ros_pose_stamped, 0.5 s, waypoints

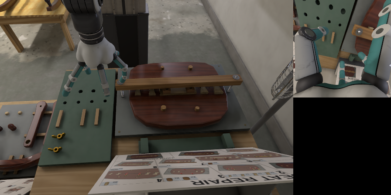R 548 -42 1011, 1 -1 -100, 62 79 0, 107, tips 0 -65 147, 113 -37 129, 35 48 147, -35 48 146, -112 -36 129. Base. Camera 958 70 1435, -61 4 -79, 6 100 1
pose: {position: {x: 0.5480, y: -0.0418, z: 1.0114}, orientation: {x: 0.326, y: 0.945, z: -0.002, w: 0.008}}
gripper: {position: 0.1070}
thumb: {thumb_x: 0.0000, thumb_y: -0.0648, thumb_z: 0.1466}
index: {index_x: 0.1126, index_y: -0.0367, index_z: 0.1294}
middle: {middle_x: 0.0354, middle_y: 0.0484, middle_z: 0.1465}
ring: {ring_x: -0.0351, ring_y: 0.0483, ring_z: 0.1464}
little: {little_x: -0.1124, little_y: -0.0364, little_z: 0.1292}
base: {forward: 0.0000, left: 0.0000, turn_left: 0.000}

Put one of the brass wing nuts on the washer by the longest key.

pose: {position: {x: 0.5853, y: -0.0788, z: 1.0159}, orientation: {x: 0.401, y: 0.916, z: -0.004, w: 0.008}}
gripper: {position: 0.0686}
thumb: {thumb_x: 0.0000, thumb_y: -0.0491, thumb_z: 0.1466}
index: {index_x: 0.1122, index_y: -0.0360, index_z: 0.1296}
middle: {middle_x: 0.0221, middle_y: 0.0303, middle_z: 0.1466}
ring: {ring_x: -0.0217, ring_y: 0.0303, ring_z: 0.1465}
little: {little_x: -0.1120, little_y: -0.0362, little_z: 0.1295}
